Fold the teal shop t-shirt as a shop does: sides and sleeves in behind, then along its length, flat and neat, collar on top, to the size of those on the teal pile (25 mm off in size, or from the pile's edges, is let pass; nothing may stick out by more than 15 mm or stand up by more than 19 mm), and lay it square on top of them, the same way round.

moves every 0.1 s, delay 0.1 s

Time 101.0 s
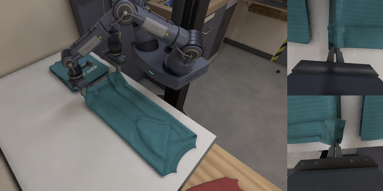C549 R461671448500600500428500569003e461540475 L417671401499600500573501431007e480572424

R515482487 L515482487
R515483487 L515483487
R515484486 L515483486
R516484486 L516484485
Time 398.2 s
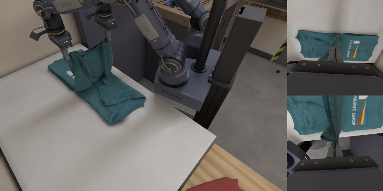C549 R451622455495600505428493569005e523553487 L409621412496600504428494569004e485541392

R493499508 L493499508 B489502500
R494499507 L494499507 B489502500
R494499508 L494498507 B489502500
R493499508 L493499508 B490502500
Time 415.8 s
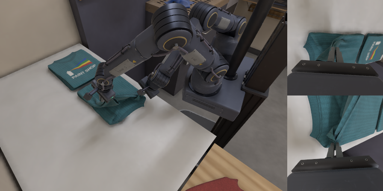C549 R495684413462585536439447559005e561577425 L447662384475594523432466565004e517553353

L501488512498500498500
L501489511498500498500
L502490510498500498500
L503492510
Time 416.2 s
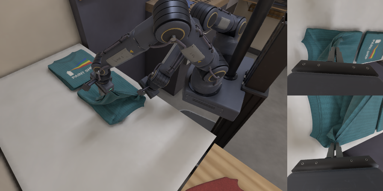C549 R495684413462585536439447559005e561577425 L447657389479596520431471566004e517551358

L503493510499500499500
L503495509
L503496507499500499500
L503498504
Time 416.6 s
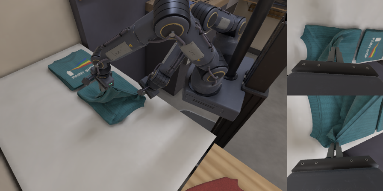C549 R495684413462585536439447559005e561577425 L447654393480596518430473566004e517549360

L502498502
hold
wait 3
L503501499
L505503497501500501500
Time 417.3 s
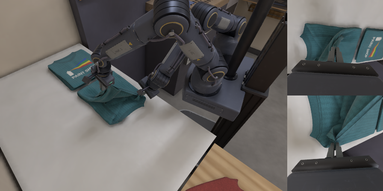C549 R495684413462585536439447559005e561577425 L448654394481597518430474566004e517549361

L506504496
L507504496501500501500
L507505496501501502500
L508506495502501502500
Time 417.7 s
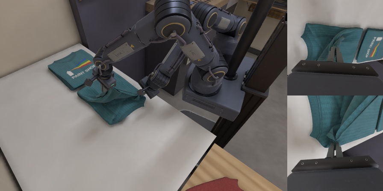C549 R495684413462585536439447559005e561577425 L449656393480596519430472566004e518549360

L508507495502500502500
L508508495502500502500
L508508494502500502500
L508509494502500502500
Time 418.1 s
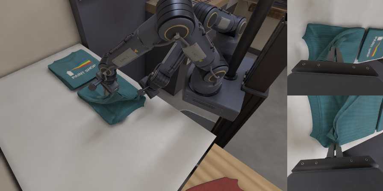C549 R495684413462585536439447559005e561577425 L452659390477595522431468566004e519549357

L508510494502500502500
L508511494502500502500
L508512494503500503500
L508513494503500503500
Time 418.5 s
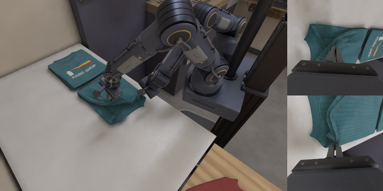C549 R495684413462585536439447559005e561577425 L455664388474593525432464564004e519551353

L507514493503500503500
L507515493503500503500
L506514493503500503500
L506513493502500503500
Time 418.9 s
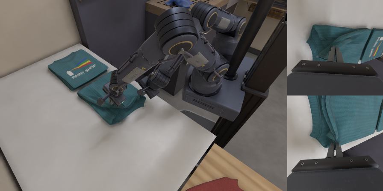C549 R495684413462585536439447559005e561577425 L457670385470591529434459563004e519555348

L505512493502500503500
L503511493502500503500
L501510492503500503500
L500509492503500503500
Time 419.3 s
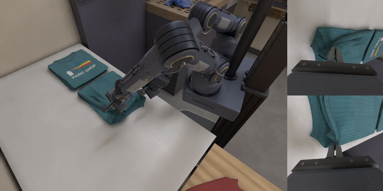C549 R495684413462585536439447559005e561577425 L459676381467589532436454561004e519560341

L499508491502500502500
L497506491501500502500
L497506491501500502500
L497504492501500502500
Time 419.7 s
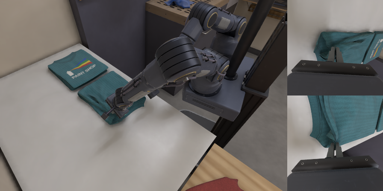C549 R495684413462585536439447559005e561577425 L458680377464587535437450560004e520566334

L497503492
L497503492501500501500
L497502493
L496501493
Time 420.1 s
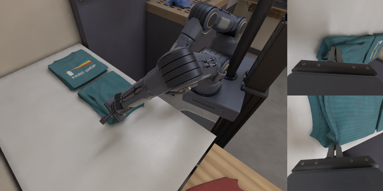C549 R495684413462585536439447559005e561577425 L456682374463586536438448559004e521570330

L496501494
L496501493501500501500
L496500493
L496500494
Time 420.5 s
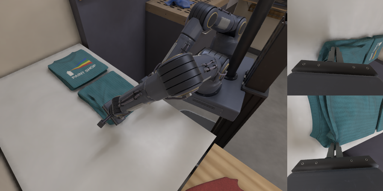C549 R495684413462585536439447559005e561577425 L454683371462585536439448559004e522573328

L497500495
L498499496
hold
L500499500
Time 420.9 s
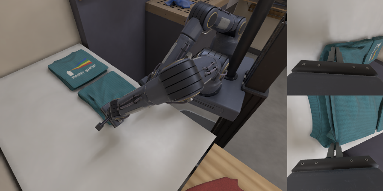C549 R495684413462585536439447559005e561577425 L452683368462585537439447559004e522575326

hold
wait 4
R502498500500500500505 L501498500500500500510
R502498500501500500511 L501498500500499500512
R502498500 L501497500
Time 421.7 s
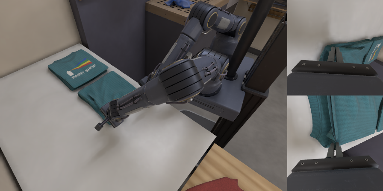C549 R495684413462585536439447559005e561577425 L452683368462585537439447559004e522575326

R502497500500500500511 L502497499500500500516
R502496499 L503496499
R503496498 L504495498
R505495497 L505495498
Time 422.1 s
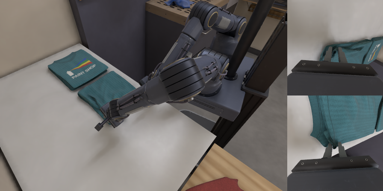C549 R496683413462585537439447558020e561576425 L452682368462585536438447558020e523574326

R507494496 L506495496
R507494495499500499500 L507494495499500500500
R507494494499500498503 L508494494498500499503
R508493494498500498500 L508493494498500498500
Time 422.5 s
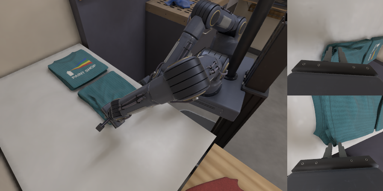C549 R498681411462585536438448559020e562574424 L454680366462585536438448559020e525572326

R509492494497500497504 L508491494497500497504
R507489495495500495500 L507488495495500495500
R505486497494500494508 L506486497494500493504
R502484500493500493500 L502484500493500493500
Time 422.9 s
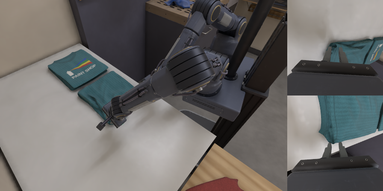C549 R501677408467589532436454561024e562571427 L457677363466589532436454561024e526566329

R499484502493500492503 L499483502493500492503e490480528
R496486505493500493500 L496485504494500493500
R495490506495500495500 L495489506495500495500
R494491507496500495500 L494491507495500496500
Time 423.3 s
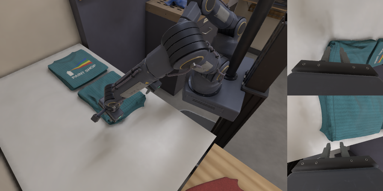C549 R500671409476594523432467565031e559567438 L456671364476594523431467565031e523558340

R492493508496500495505 L492493509495500495505
R490495511495500496500 L490495510495500495500
R489497512495500496504 L489497512496500495504
R487498514496500495500 L488498514496500496500
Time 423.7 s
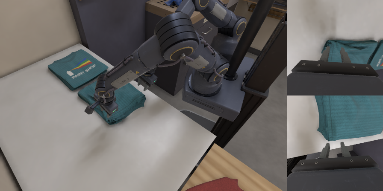C549 R496669412483597517430476567036e555567446 L452668367483597516429476567036e518556347

R485500516496500495504 L487499516495500496504
R482500520496500495500 L485500520495500495500
R481501522495500495500 L483502523495500495500
R481501521495500496500 L484502523496500496500
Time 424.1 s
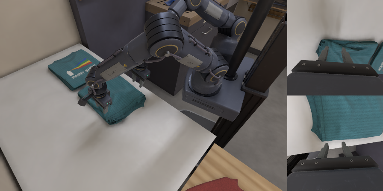C549 R489668419490599510428486568044e549571454 L446668374490599510428486568044e511559353

R481501521496500497504 L485502523496500496504
R484502519497500497500 L486503520497500497500
R486504517497500497500 L487504519497500498500
R487505515498500498500 L489505517498500498500
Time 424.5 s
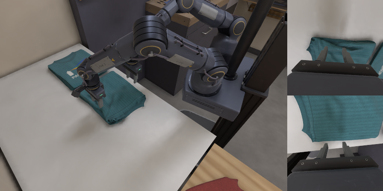C549 R481669428496600504428494569048e545577462 L439669384496600504428494569048e502565361

R488507515498500498500 L490506517498500498500
R489508513498500498500 L490508515498500498500
R490509512499500498503 L491508514498500499503
R495506507 L496505509499500499500
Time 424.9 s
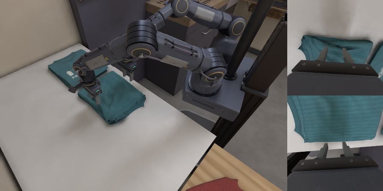C549 R475672434500600501427499569048e541584465 L434673391499600501427499569048e497571368

L500501503
hold
hold
hold
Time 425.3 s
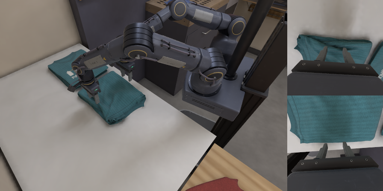C549 R474674436501600501427500569051e540587466 L433674393500600500427500569051e495573370

hold
R499503503 L502503502
R498508506499501501500 L502508504
R498513508 L502513505500501501500
R498514507 L502514505
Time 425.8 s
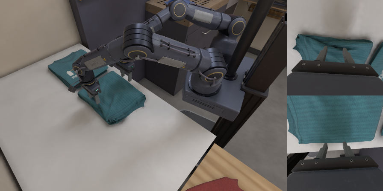C549 R473676437500600500428500569051e540588466 L433676394500600500427500569051e494574370

R499515505 L502514504
R500514503 L501513502
R501514501 L501513501
R501513500 L501511500
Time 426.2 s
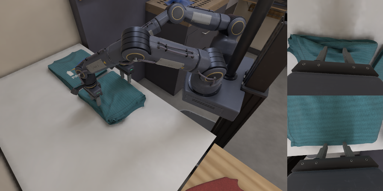C549 R472682439500600500428500569051e539592467 L433682395500600500428500569051e493578371

R501510500500500500497 L501509500500500500497
R502507500 L501507500
R502504500
R501501501500500501496 L502500500500500500496
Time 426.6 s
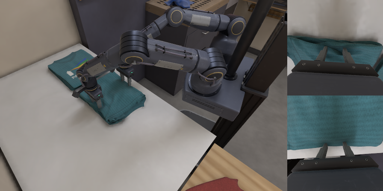C549 R472687439500600500428500569051e538596466 L433687395500600500428500569051e491581372

hold
R501499500500500500503 L501499501500500500503
R502499500 L501499501
hold
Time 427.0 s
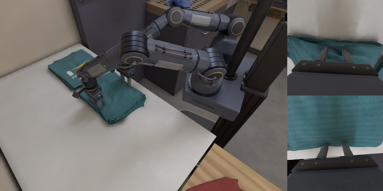C549 R472688439500600500428500569047e538596466 L433687395500600500428500569047e491581372

hold
hold
hold
hold
R501501500 L501502500
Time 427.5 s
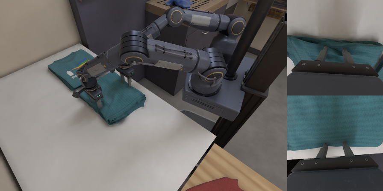C549 R472688439500600500428500569050e538596466 L433687395500600500428500569050e491581372

R502504500500499500500 L502504500
R502506500 L502504500
R502506501 L502503500
R502505501 L502504500
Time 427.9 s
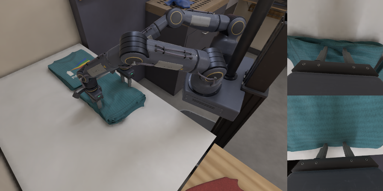C549 R472689439500600500427500569050e538597466 L433688395500600500428500569050e491581372

R502505501 L502504500
R502506501 L502504500
L502505500
hold
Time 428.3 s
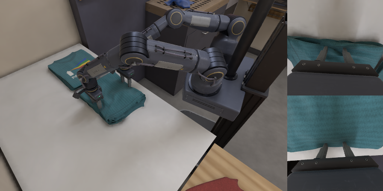C549 R472690439500600499427500569050e538598466 L433689395500600500428500569050e491582372

hold
hold
R503500501 L503500500
R503495501 L503495500
R503489501 L503491500
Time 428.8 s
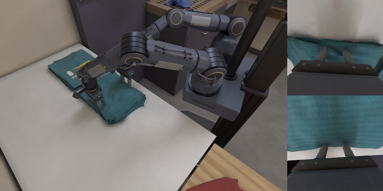C549 R472689439500600499427500569050e538598466 L433688395500600500428500569050e491582372

R502484501501500500500 L503486500
R501481501 L501483501
R499482503 L498483503500499500500
R493483508 L490483508
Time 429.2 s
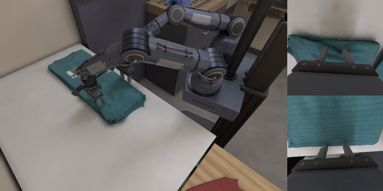C549 R472683439500600500427500569050e539593467 L433683395500600500428500569050e492578371

R487484514 L483484512
R485490516 L480489513
R485494516 L480494514
R486498515 L480497514
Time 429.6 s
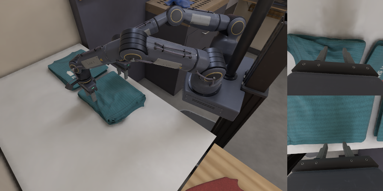C549 R466678445500600500427500569050e538595467 L426677400500600500427500569050e491580375

R487499514 L482499513
R489499512 L485499511
R493499511 L488499510
L494499506
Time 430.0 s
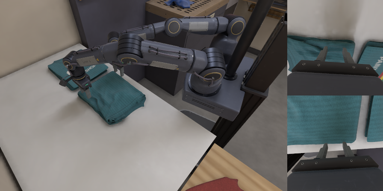C549 R460678451500600500427500569050e537608464 L418677406500600500427500569050e487588382

L499499502
hold
hold
R505499497500501500513e499486506 L500501500500500500507
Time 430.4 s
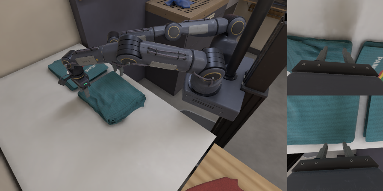C549 R460678451500600500427500569050e537614462 L416677406500600500427500569050e487591384

R509500493500501500529 L498504500500501501516
R512502491 L498506500
R514505490500500500539 L498507500500500501520
R513507491 L498509500
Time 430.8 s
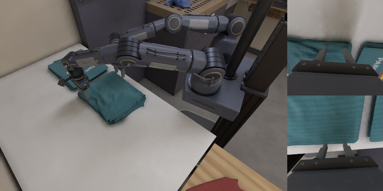C549 R462679448500600500428500569059e537604466 L415680406500600500428500569062e486592384

R511509493500500500524 L499511500500500500500
R507511496 L500511500
R504512498 L501511500
R503513499 L501510500
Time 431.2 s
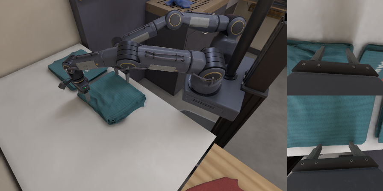C549 R466683445500600501428500569090e538600467 L414685407500600500428500569070e485597386

R502512500 L501508500
R502508500 L502505500
hold
hold
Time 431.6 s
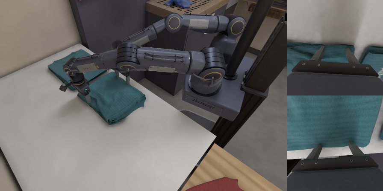C549 R466688445500600500428500569090e537604466 L414688406500600500428500569070e485600386

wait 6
R503501501 L502500500
R503504501 L502502500
R503506500499499501500 L502503500
R502506500 L502504500
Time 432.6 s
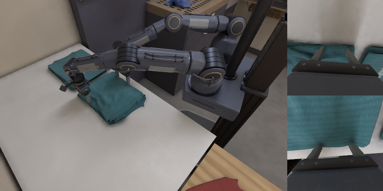C549 R466688445500600501428500569090e537604467 L414688406500600500428500569070e485600386

R502504501 L502503500500500499500
R503505500 L502504500
R503505500
R503505501 L502505501500500500500
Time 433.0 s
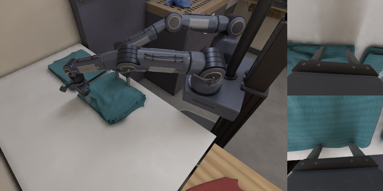C549 R466690445499600500427499569090e537604467 L414689406500600500428500569070e485601386

R503506501
hold
hold
hold
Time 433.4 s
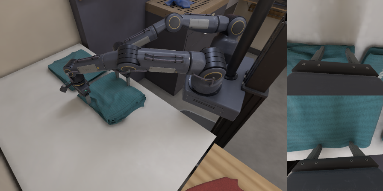C549 R466690445498600500427499569090e537604467 L414689406500600500428499569070e485602386

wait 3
R503499500 L503498500
R503493500 L503492500500500500497
R503488500 L503488500500500500496
R504484500500500499494 L504484501500500500490
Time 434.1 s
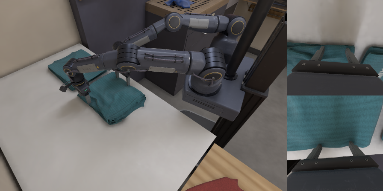C549 R466689445499600500427500569090e537603467 L414688406500600500428500569070e485600386

R508484496 L509484502
R512487491500500499490 L516488502499500499490
R515492487500500499487 L520492501499500499491
R517496486500500499491 L521496501500500500490
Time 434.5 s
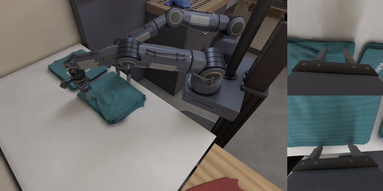C549 R468683443500600500427500569080e538597468 L418683407501600500428501569052e486592384

R517501486 L521502501
R516506486 L520506501
R511509491 L514509501
R506511496 L507510501
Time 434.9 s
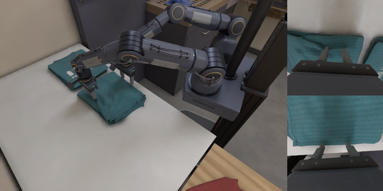C549 R475683437501600500427501569071e539591466 L426683407501600500428501569042e488585381

R504512499 L504511501500500500497
R502512500500500500497 L502511501
R501507501 L501507501
L501503500
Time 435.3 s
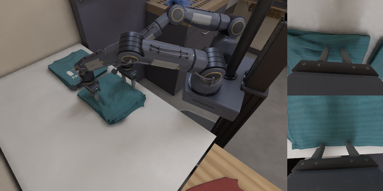C549 R476688436501600500427501569071e539593465 L428688407501600500428500569039e488586381

R502500501500500500490
hold
R501500500500500500509
hold
